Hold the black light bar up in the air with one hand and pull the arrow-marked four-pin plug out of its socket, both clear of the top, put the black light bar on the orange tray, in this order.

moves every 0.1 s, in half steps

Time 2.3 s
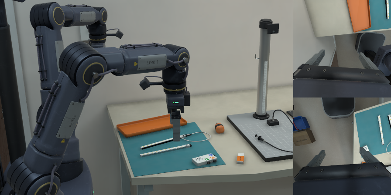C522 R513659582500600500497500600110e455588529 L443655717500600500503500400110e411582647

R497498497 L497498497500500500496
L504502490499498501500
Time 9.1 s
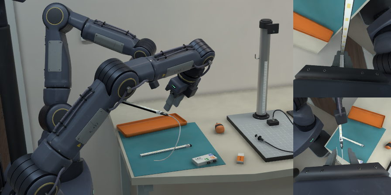C522 R511655620462587532565500576036e473605550 L468661656462586533435500424011e419585656

hold
hold
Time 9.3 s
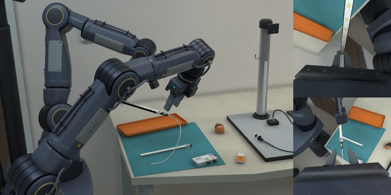C522 R511655620462587532565500576036e473605550 L468661656462586533435500424011e419585656

R496498496
hold
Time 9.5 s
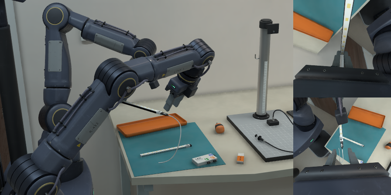C522 R510654620462587532565500576036e473605550 L468661656462586533435500424011e419585656

hold
hold
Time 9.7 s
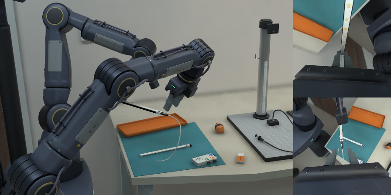C522 R510654620462587532565500576036e473605550 L468661656462586533435500424011e419585656

R497500497
R490514502
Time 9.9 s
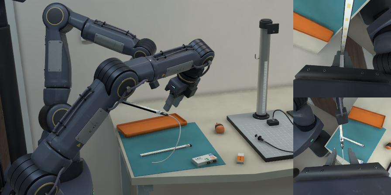C522 R510655620462587532565500576036e473605550 L468661656462586533435500424011e419585656

R485528508
R482534511
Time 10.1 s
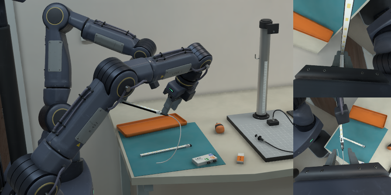C522 R508659621462587532565500576036e472604550 L468661656462586533435500424011e419585656

R482534511500502500464
R485526508
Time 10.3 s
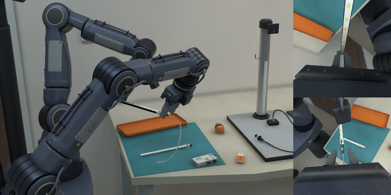C522 R507663623462587532565500576036e472604550 L468661657462586533435500424011e419585656

R490514505
hold
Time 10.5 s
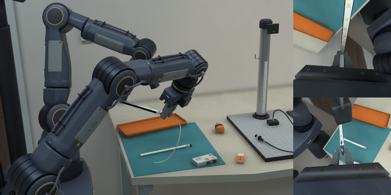C522 R506664623462587533566500576010e472604550 L468661656462586533435500424011e419585656

R499500499
hold
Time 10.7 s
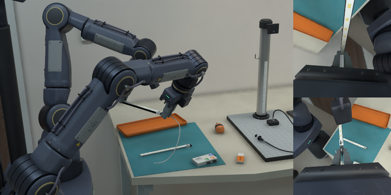C522 R506664623462587533566500576009e472604550 L468661656462586533435500424011e419585656

hold
R503498494
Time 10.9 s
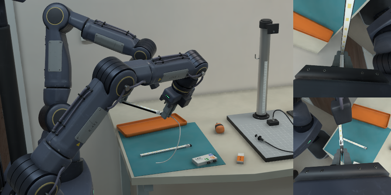C522 R506664623462587533566500576009e472604550 L468661656462586533435500424011e419585656

R505498491
R509500487
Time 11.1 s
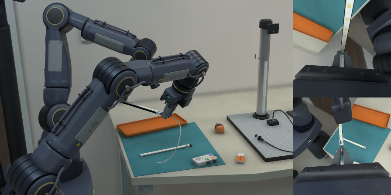C522 R507664623462586533565500576009e472604550 L468661656462586533435500424011e419585656

R516500482
R522500479
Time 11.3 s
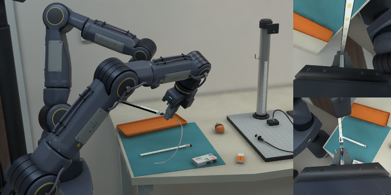C522 R509664621462587533566500575009e473604549 L468661656462586533435500424011e419585656

R519498479
R511498485
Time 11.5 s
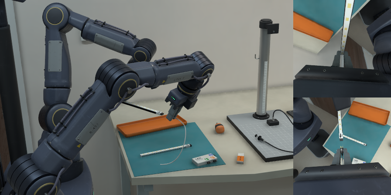C522 R511664619462587533566500575009e474605549 L468661657462586533435500424011e419585656

hold
hold
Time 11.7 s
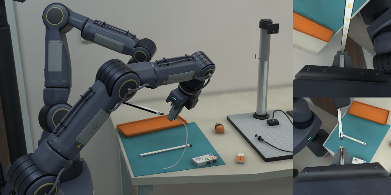C522 R511664619462587533566500575009e474605549 L468661656462586533435500424011e419585656

hold
hold
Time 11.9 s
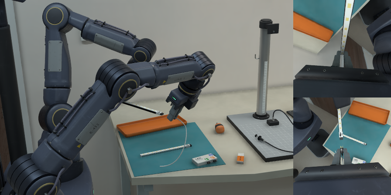C522 R511664619462587533566500575009e474605549 L468661657462586533435500424011e419585656

hold
R496504507499502499500 L499502504500494500500
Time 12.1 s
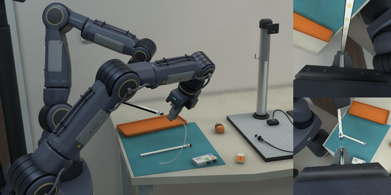C522 R511664619462587533566500575009e474605549 L468661657461586533435500424011e419585656

R494510516497508497500 L499508513500486500500
R491516525496514496500 L500516521500478500500
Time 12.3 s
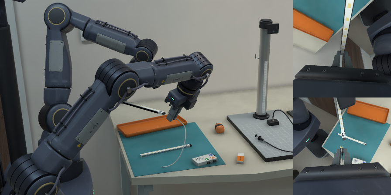C522 R510666621465588533569501573009e473605550 L468663659459586530440500420011e420585657

R489520530493516496500 L500520527501472499500
R486526539491520495500 L502522534501466499500
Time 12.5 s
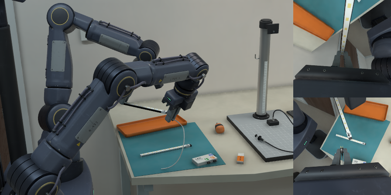C522 R509668625468589532573502568009e472605552 L468665662456586525450500413011e421586658

R485530543490524493500 L502524537500464500500
R485532546491526492500 L502526537500464500500
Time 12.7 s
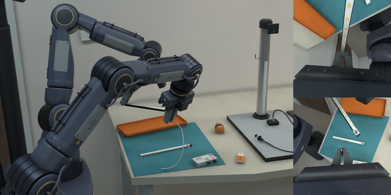C522 R508672631473591531579503561009e470605556 L469668666453586518463500407011e424587659

R485532546491524492500 L502524537501466499500e518514525
R485532546490524493500 L503524535501464499500
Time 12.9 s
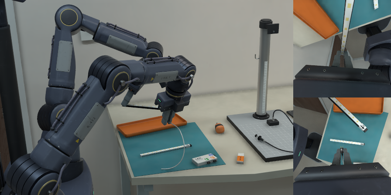C522 R506676636478593530585503553009e468605560 L469671671451586512476500403011e426588662

R484532548490526493500 L503526535500464500500
R484532545490524493500 L502524534500466500500
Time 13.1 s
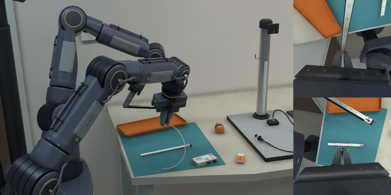C522 R505680641483595528590503544009e465607565 L470674675449586505490500401011e428590664

R484532545490524493500 L503524535501464499500
R485534543491524492500 L505526537501464499500
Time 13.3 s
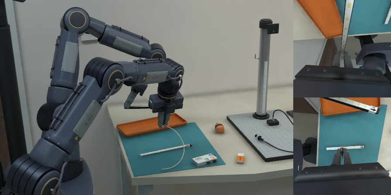C522 R503683646488596525593502536009e463609571 L470677679450586498504500400011e430591667

R487538542493524493500 L503528535500464500500
R486542539491522495500 L505532534500464500500
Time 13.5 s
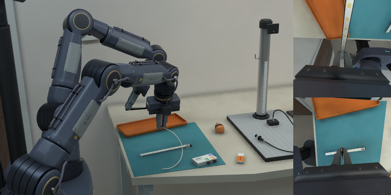C522 R502688651492597523596501527009e460612576 L471680683450586491517500402011e432594669

R487544532493518496500 L506538535501466499500
R491548519496510496500 L506546532501468499500
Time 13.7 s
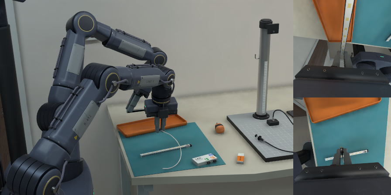C522 R501693655495598520598501521009e459616581 L472685687452586485530500405011e435596672

R495552509500506497500 L504556525501472499500
R499548501 L501562514501484499500
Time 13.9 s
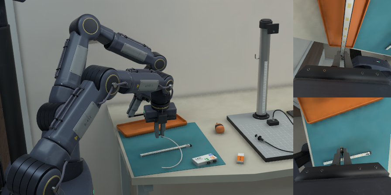C522 R501699655496598520598500520009e459618583 L472692690453586480539500408011e437599676

R499540499500500500500 L499564504
R497528497 L499552499
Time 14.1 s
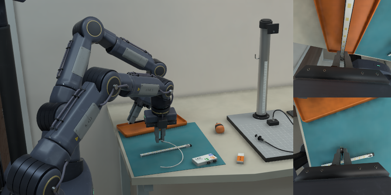C522 R501704655496598520598500520009e459620583 L472699690454586480540500408011e439602678

R497520497 L499538499500500500500
R497514497 L499526499
